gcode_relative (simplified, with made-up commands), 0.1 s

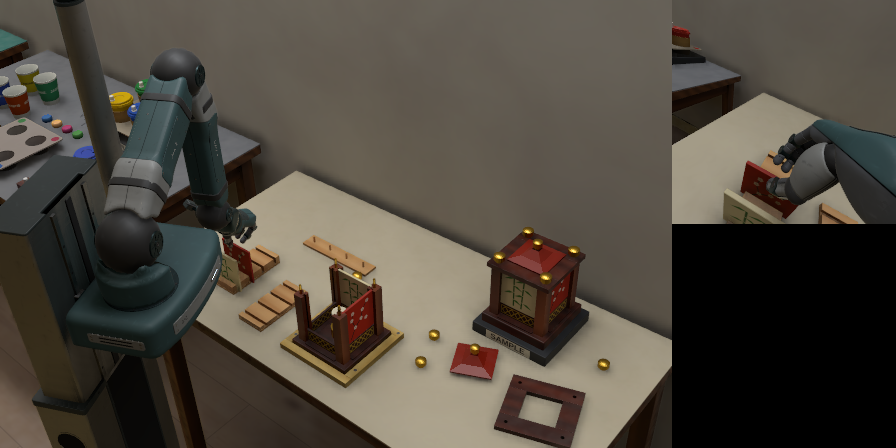R 19 473 118, -34 17 -92, 44 90 0, 18, tips 15 31 124, 24 63 125, 6 63 125. Base. Camera 813 -1028 1361, -27 76 -59, 96 29 -7

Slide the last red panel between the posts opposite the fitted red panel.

G91 G1 X0.3 Y-0.4 Z-9.9
